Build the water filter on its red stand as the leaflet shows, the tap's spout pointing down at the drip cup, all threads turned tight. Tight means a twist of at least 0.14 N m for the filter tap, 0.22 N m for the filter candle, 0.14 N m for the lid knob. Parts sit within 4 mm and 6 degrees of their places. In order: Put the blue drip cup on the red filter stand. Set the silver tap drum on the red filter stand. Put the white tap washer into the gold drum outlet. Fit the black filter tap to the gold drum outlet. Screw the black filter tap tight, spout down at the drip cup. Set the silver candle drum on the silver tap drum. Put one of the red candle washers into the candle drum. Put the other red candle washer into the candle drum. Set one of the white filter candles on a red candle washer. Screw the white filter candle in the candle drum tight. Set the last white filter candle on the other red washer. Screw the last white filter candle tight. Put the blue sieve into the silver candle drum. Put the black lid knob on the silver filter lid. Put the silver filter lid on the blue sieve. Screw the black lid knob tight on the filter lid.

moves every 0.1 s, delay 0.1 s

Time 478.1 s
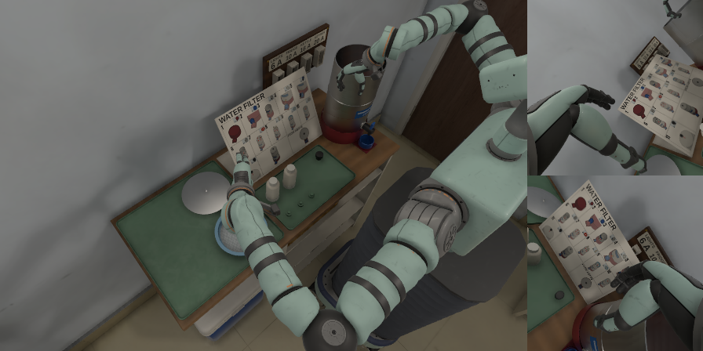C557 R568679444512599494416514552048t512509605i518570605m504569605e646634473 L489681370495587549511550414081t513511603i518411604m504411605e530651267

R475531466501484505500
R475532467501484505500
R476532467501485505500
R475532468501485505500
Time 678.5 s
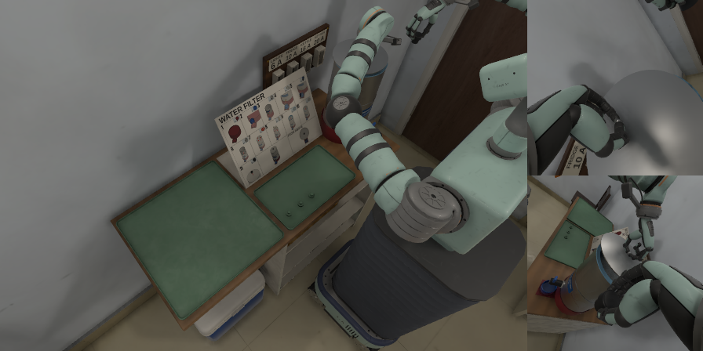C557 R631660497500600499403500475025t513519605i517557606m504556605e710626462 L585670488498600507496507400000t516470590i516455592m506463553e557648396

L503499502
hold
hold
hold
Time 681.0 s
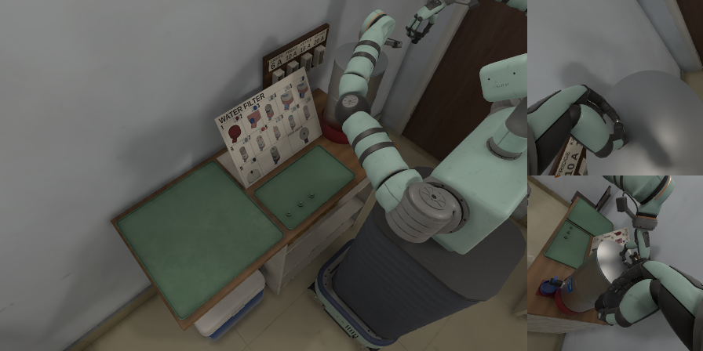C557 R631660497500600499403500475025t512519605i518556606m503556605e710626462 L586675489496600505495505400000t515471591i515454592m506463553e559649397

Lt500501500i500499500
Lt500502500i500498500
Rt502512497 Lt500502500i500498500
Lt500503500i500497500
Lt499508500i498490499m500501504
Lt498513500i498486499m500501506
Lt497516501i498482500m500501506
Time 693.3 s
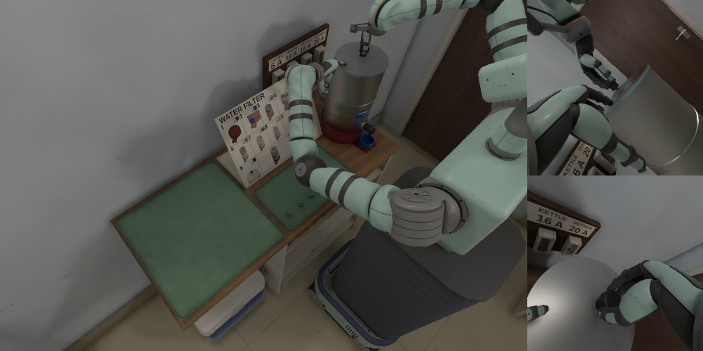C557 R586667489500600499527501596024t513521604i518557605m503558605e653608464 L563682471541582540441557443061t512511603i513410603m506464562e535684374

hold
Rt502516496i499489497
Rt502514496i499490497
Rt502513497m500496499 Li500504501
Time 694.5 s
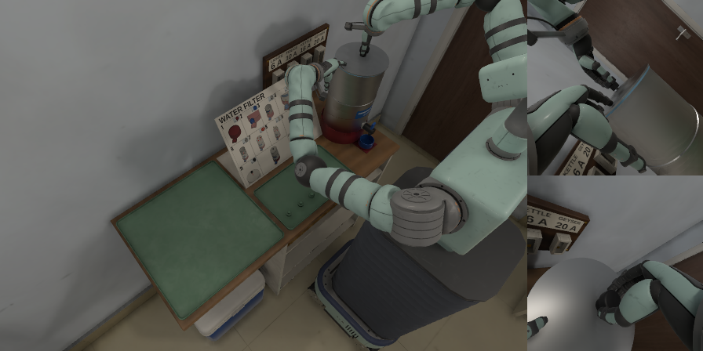C557 R586667489500600500530500595025t513520604i518557605m504558605e653608464 L563682471541582540441557443061t512511603i513411603m506464562e535684374

R501499499500488500500t500499500i500501500m500501500 Li501506501
R500499498499473500500t500499500i500502500m500502500 Li500507502
R500500499499461500500t500498500i500502500m500503500 Li500508502
R501499499500456501500t500498500i500503500m500503500 Li500510503
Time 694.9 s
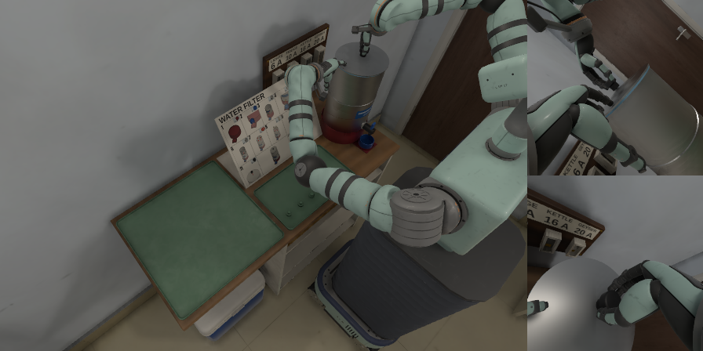C557 R586667489501600499493501600029t513518605i518559606m503560605e662613469 L563682471541582540441558443060t512511603i513412604m506464562e535684374

R501498499500455501500t499495500i500506500m500505500 Li500511503
R501498498500455500500t499495500i500505500m500503500 Li501512503
R500499498500455500500t499497500 Li501512503
R499499499500455501500
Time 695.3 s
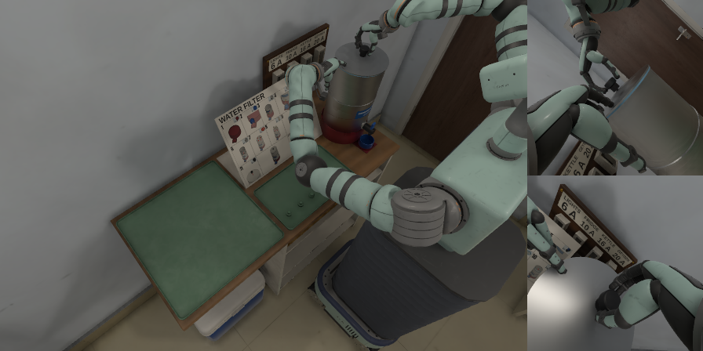C557 R587667489501600500431501572038t513514605i518565606m503564605e677623473 L563681471541582540441558443059t512511603i513415605m506464562e535684374

R499499499499455501500
R500499499499456500500
R500498499500455500500 Li501511502
R500498498500455501500
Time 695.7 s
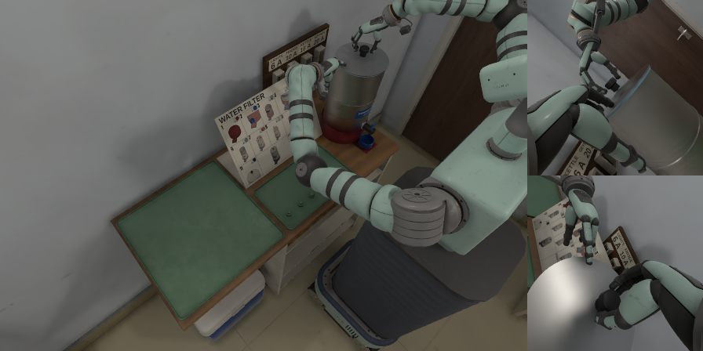C557 R587667489501600500401501512038t513514605i518565606m503564605e681631475 L563681471541581541441558443059t512511603i513415605m506464562e535684374

R499499498499461501500
R499499499500478500500
hold
R500498498500499500500
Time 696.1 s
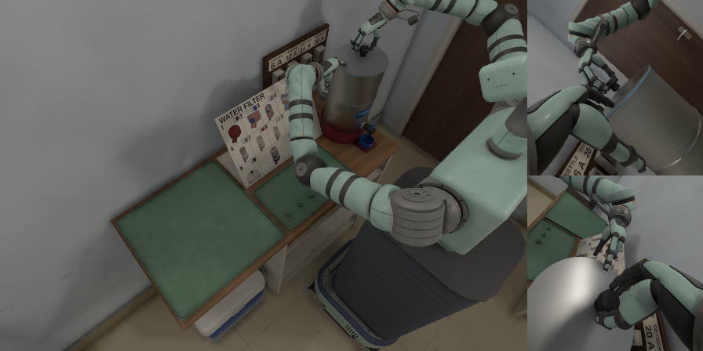C557 R587667489500600500403500476038t513514605i518565606m503564605e677635476 L563681471542581541441558444059t512511603i513415605m506464562e535684374

Li500511502
R500499498
hold
hold
hold
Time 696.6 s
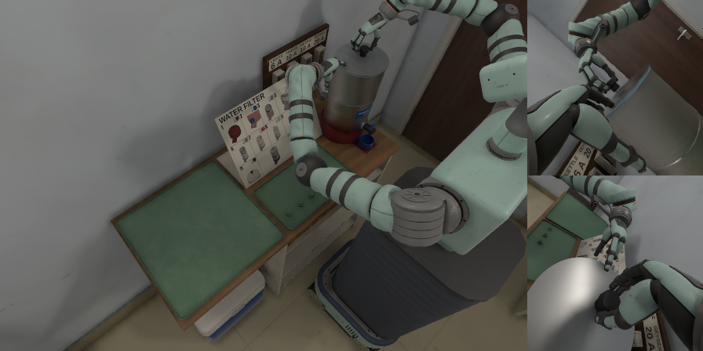C557 R587667489500600500403500476038t513514605i518565606m503564605e677635476 L563681471542581541441558444058t512511603i513415605m506464562e535684374

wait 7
R500499499501479500500t500504500i500497500m500497500
R500499498501460500500t500507500i500494500m500495500
R499499498500464500500m500495500
R499498499500477500500t500505500i500494500m500495500e479500501
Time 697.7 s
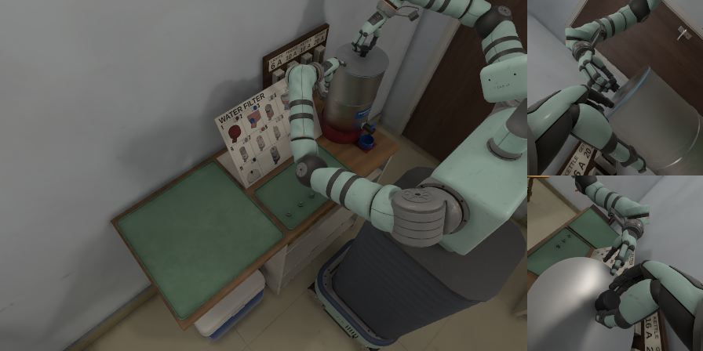C557 R587667488500600501418500442031t513517605i518561606m503561605e669638477 L563681471541581541441558443058t512511603i513415605m506464562e535684374

Rt500503499i500498499m500500499
R500498498500503499500t500509498i500496499m500499499
R500499498500521499500t501516496i500492498m500497499
R500499498500536500500t501519495i500490497m500496499
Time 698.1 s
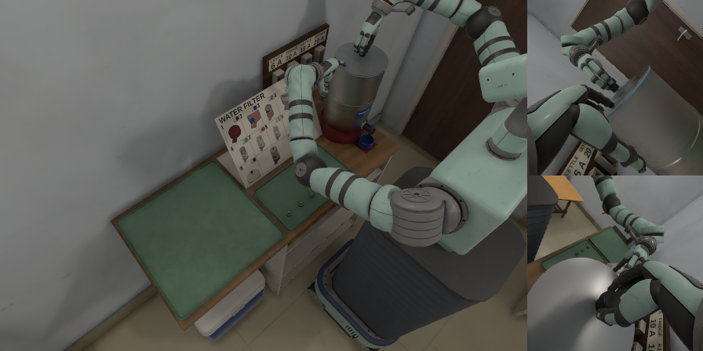C557 R587667489500600500422501437026t513519605i518558605m503559604e670637477 L563681471542581541441558444058t512511603i513416605m506464562e535684374

R500498499500541500500m500496499
R499498499500542500500t502519495i499488497m500494499
R499499499500543500500t503518495m500493498 Li502510502
R499498499500543500500
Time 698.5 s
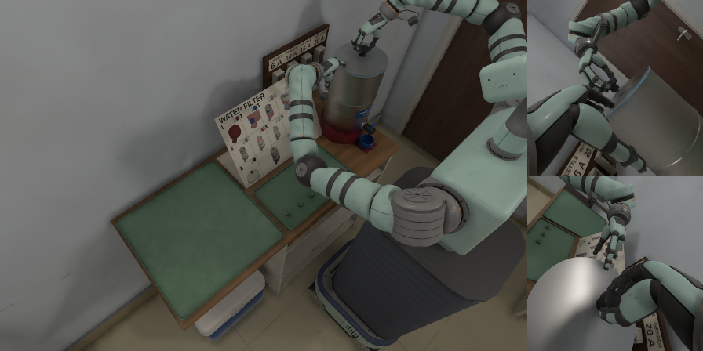C557 R587667488501600500400501495024t512521604i518557605m503559605e680631475 L563681471542581541441558443058t512511603i512416605m506464562e535684374

R499499499500542500500
R500499500501542500500t502516495i499490497m501495498
R500499500501543500500t502515496
R500499499500543500500t502514497i499491498
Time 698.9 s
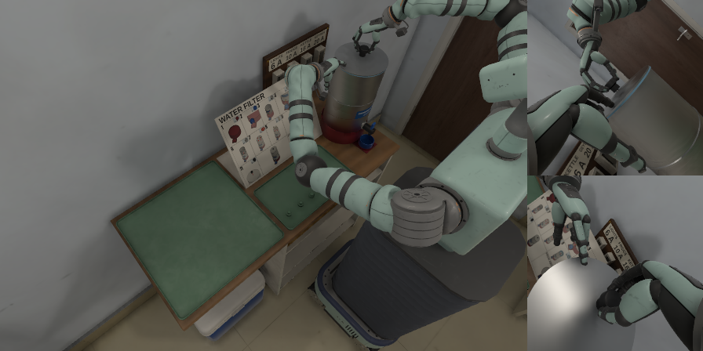C557 R586668489501600500417501556024t513521604i518558605m503558605e679624473 L563681471542581541441558443058t512511603i513415605m506464562e535684374

R500499499500543500500t502513497m500495499e474480495
R500499500500543500500t502514497
R500499500500543500500
R501499499500543500500t501513497 Li500511502
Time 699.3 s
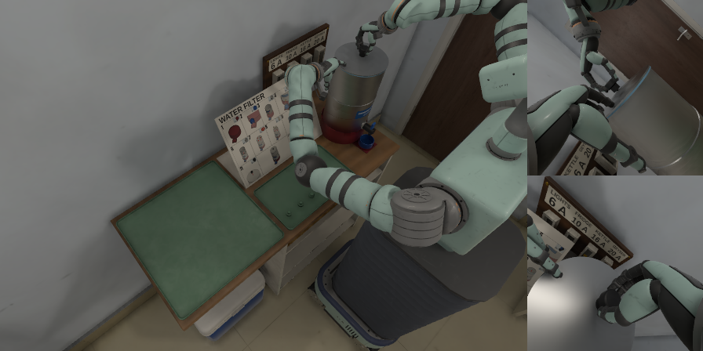C557 R586667489501600499469501595024t514521605i518558605m503558605e667615470 L563681471542581541441558443059t512511603i514415605m506464562e535684374

R501499499500543500500t500512497i499492498m500496499
R501499499501540500500t500510497i499493498m500497499
R501498499501524500500t500509498i499494499
R501498499500508500500
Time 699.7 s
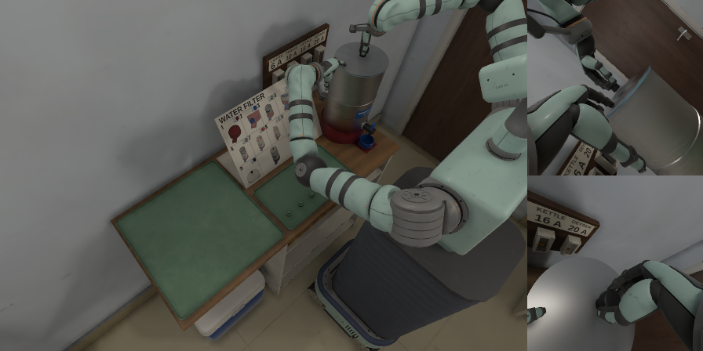C557 R586667489500600500528500596025t514520605i518558605m503558605e653608464 L563681471542581541441558444059t512511603i513415605m506464562e535684374

Rt500511497i499493498
R501499500
Rt500509498i500495498 L500501499499499501500
R500498499500496500500t500504500i500498500m500499500
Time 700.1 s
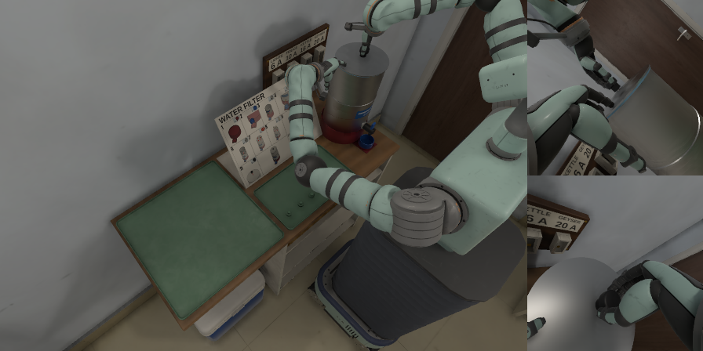C557 R587668489500600499531500595025t513520604i517557605m503558605e653608464 L563681471541581541441558443058t512511603i513415605m506464562e535684374

R500498499500491500500t501500500i500501500m500501500 L500502499499500501500
R500499499500478500500t500499500i500502500m500502500
R500499499500463500500t500498500i500502500m500502500
R501499499500456500500t499498500i500503500m500503500
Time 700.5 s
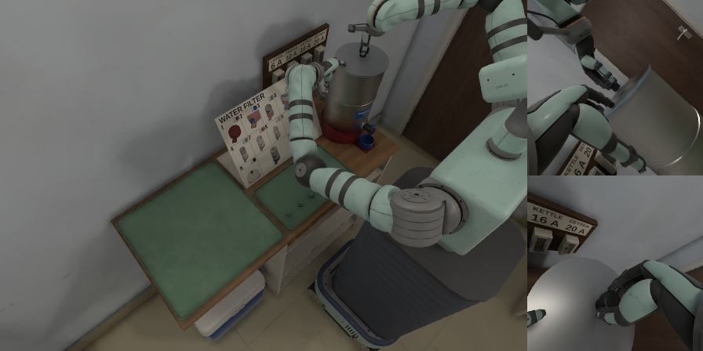C557 R586667489501600499506500600028t514518605i518559605m503559605e661612468 L563681471541582540442558443058t512511603i513415605m506464562e535684374

R501499499500455501500t499495500i500506500m500505500
R500499499500455501500
R500499499500455500500t499497500
R500499499500455500500i500501500
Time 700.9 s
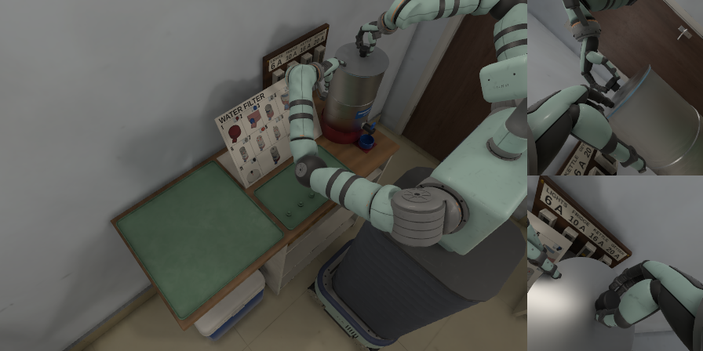C557 R587668489501600500442500581037t514514605i518564605m503564605e676622473 L563681471541582541442558443058t512511603i513416605m506464562e535684374

R500499499499455500500
R500498499499455501500
R500498499499455501500
R500499499500455500500
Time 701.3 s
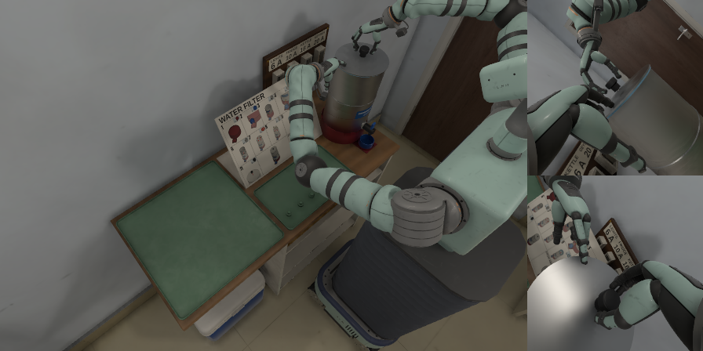C557 R587667489501600500403501526039t513513605i518565605m503564605e681630475 L563681471541582541442558443058t512511603i513416605m506464562e535684374

R499499498500457501500e485514506
R499499498500472501500
hold
hold
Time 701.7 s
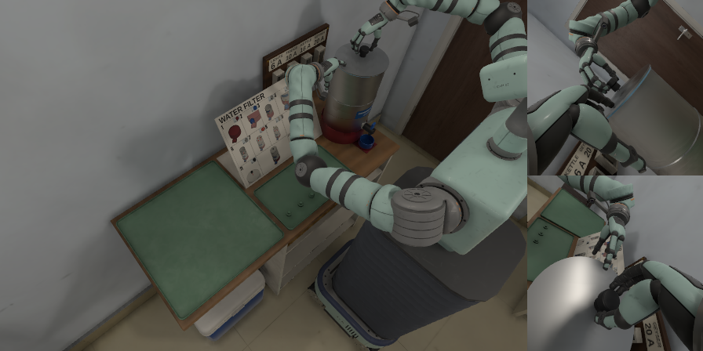C557 R587668489500600501403500476039t513513605i518565605m503564605e678634476 L563681471541582541442558443058t512511603i513416605m506464562e535683374

R500498498500500500500
hold
hold
hold
hold
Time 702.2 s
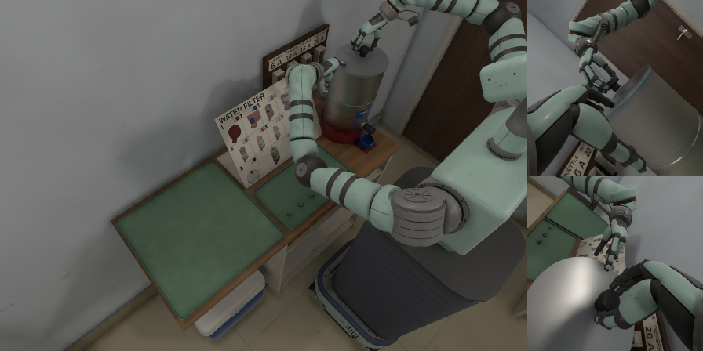C557 R587667488500600500403500476039t513513605i518565605m503564605e678634476 L563681471541582541442558443058t512511603i513416605m506464562e535683374

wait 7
R500499500500479499500t500504499i500497500m500497500
R500499500500459499500t500506499i500495500m500496500
R498499499499464500500m500496500 Li500510502
R498498499500477500500t499504500i500495500m500496500
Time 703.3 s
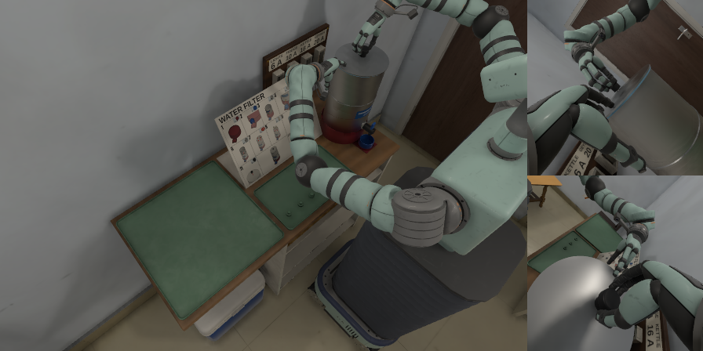C557 R587668489500600500421500438030t513518604i518561605m503561605e668638477 L563681471541582541442558443058t512511603i513416605m506464562e535683374

R500498498t499500500i500496500m500496500
R501498498500503500500t500503500i500498500m501500500
R501498498500520500500t501511498i500494498m501499499
R500499499500536500500t502519495i500490497m500497498
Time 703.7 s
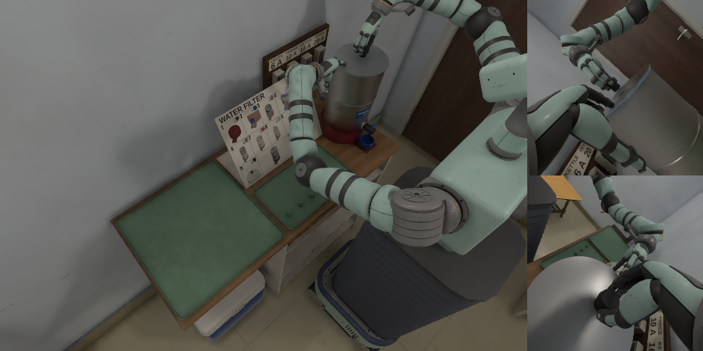C557 R587667489501600500419501442027t512519604i518558605m504559605e670637477 L563681471541582540442558443058t512511603i513416605m506464562e535684374

R500499499500542500500e528488496
R499498499500542500500t503518495i499488497m500495499
R498498499500542500500 Li501510502
R498498499500542501500
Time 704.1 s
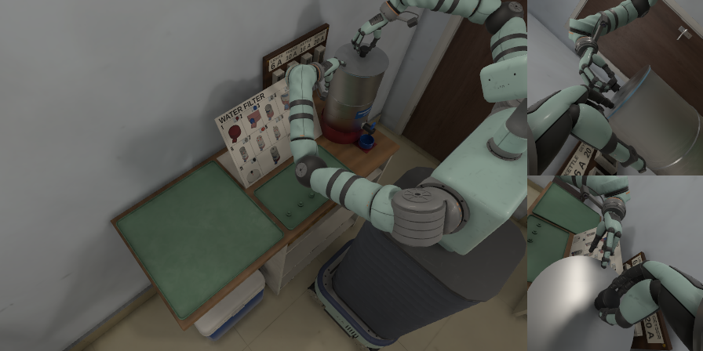C557 R587668489501600500400501503024t511520604i518558605m503556604e680631475 L563681471541582541442558443058t512511603i512416605m506464562e535684374

R499499499500543501500t504518495
R499499499500543500500
R499499499500543500500 Li502510502
R499499499500543500500
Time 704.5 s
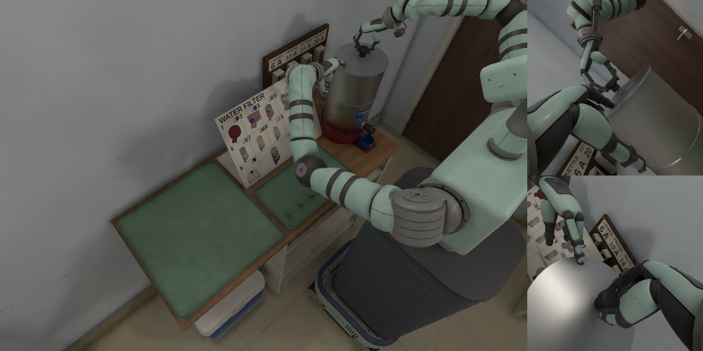C557 R587668489500600499422500563024t511520604i518558605m504556604e679624473 L563681471541582541442558443058t512511603i512416605m506464562e535684374

R499499499500543499500e473480495
R499499500501543499500
R499499500501543499500t505518495
R499499500500543499500
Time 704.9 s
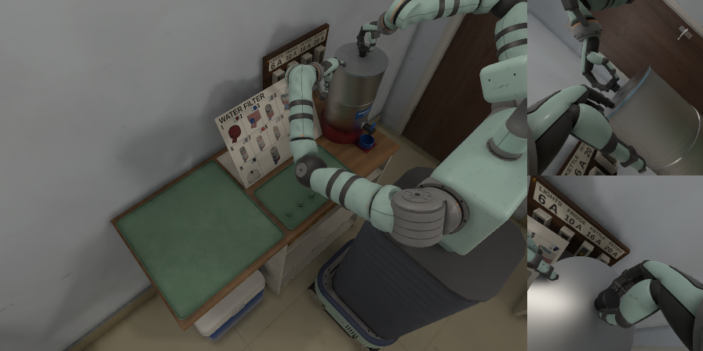C557 R587668489499600499477500597024t511520604i518558605m504556604e667615470 L563681471541582541442558443058t512511603i513416605m506464562e535684374

R499499500500543499500
R499499500500540499500
R500498499501525499500
R500498499
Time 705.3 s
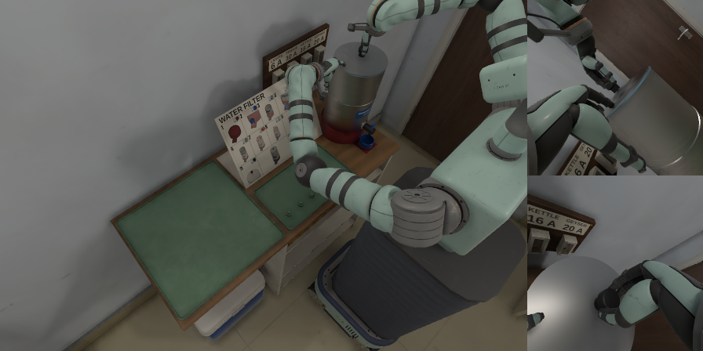C557 R586668489499600500530500596024t512520604i518558605m504556604e654608464 L563681471541581541442558443058t512511603i513416605m506464562e535684374

R501498499500501499500
hold
Rt505516496i499489497m500497499
R500499499500497499500t502507499i500495499m500499500
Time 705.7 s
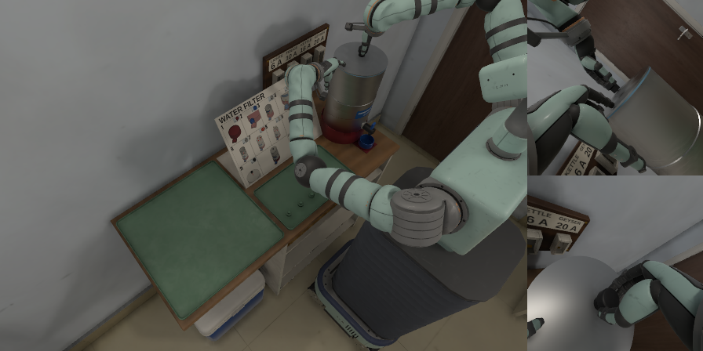C557 R586668489499600500530500595024t513520604i518558605m504556604e653608464 L563681471541581541442558443058t512511603i513416605m506464562e535684374

R500499499500493500500t499500500i500501500m500501500
R500499499499481500500t499499500
R500499499499466500500t499498500i500501500m500502500 L501502500
R500499500500458500500t499497500i500501500m500502500
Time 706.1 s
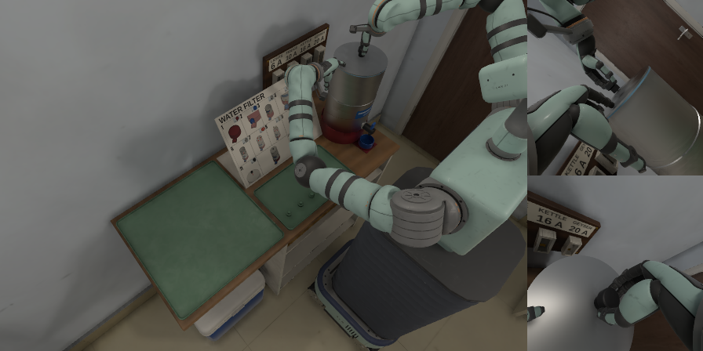C557 R586668489500600499501501600028t513519604i518561605m503558604e661612468 L563681471541581541442558443058t512511603i513416605m506464562e535684374

R500499499500455500500t499496500i500503500m500504500
R501499499500455500500t500496500i500504500m500506500
R501499499500455501500e531519506
R500499499499455501500m500503501
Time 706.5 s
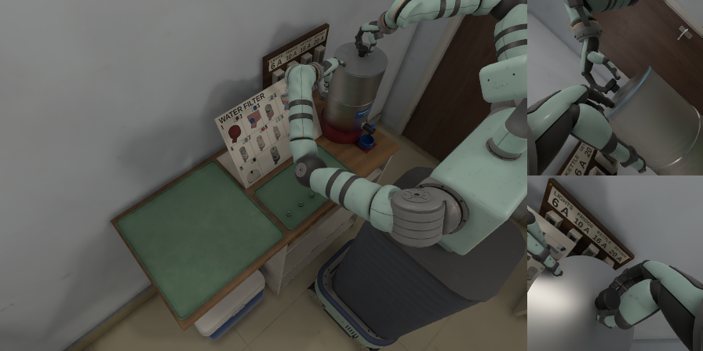C557 R586668489501600500437500578036t513515604i518564605m503564605e676621472 L563681471541581541442558443058t512511603i513416605m506464562e535684374

R500499499499456500500
R500499499500456500500
R500499499500455501500
R501499500499455500500
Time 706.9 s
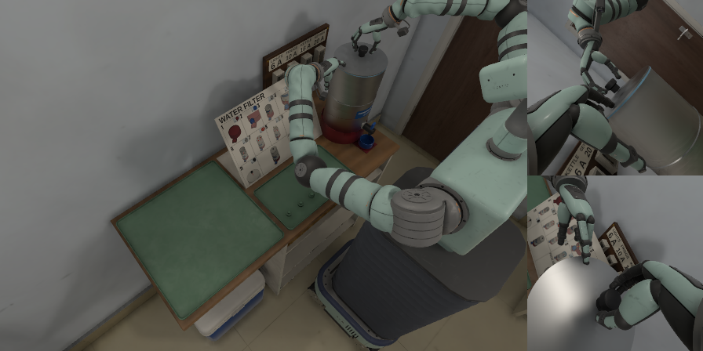C557 R586667488500600500402500520038t513514604i518565605m503565605e681629474 L563681471541581541442558443058t512511603i513416605m506464562e535684374

R501499499499456500500
R500499498500469501500
R499499499500487501500
Li500510502
